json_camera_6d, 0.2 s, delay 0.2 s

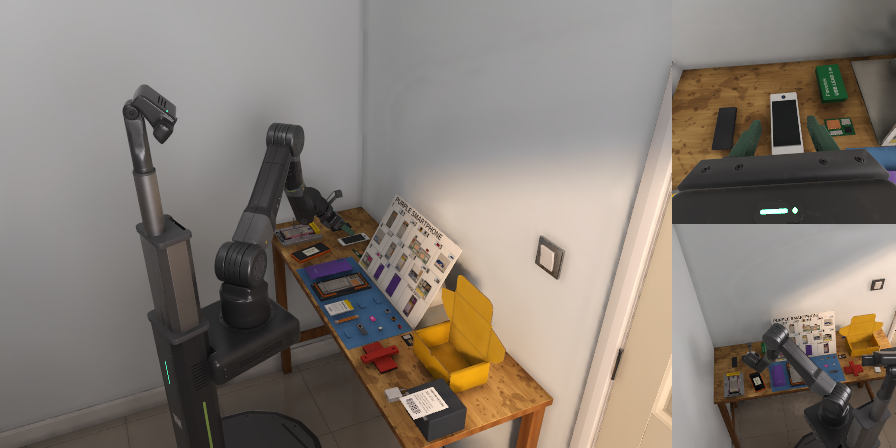R 44 17 2277, 64 48 59, 41 44 -80, 66. Base. Camera 1195, -1 -87 -49
{"arm": {"position": [0.044, 0.017, 2.277], "rotation": [0.647, -0.758, -0.084, 0.409, 0.438, -0.801], "gripper": 0.066}, "base": [0.000, 0.000, 0.000]}

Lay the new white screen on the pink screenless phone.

{"arm": {"position": [0.054, 0.047, 2.298], "rotation": [0.649, -0.756, -0.081, 0.414, 0.441, -0.796], "gripper": 0.066}, "base": [0.000, 0.000, 0.000]}
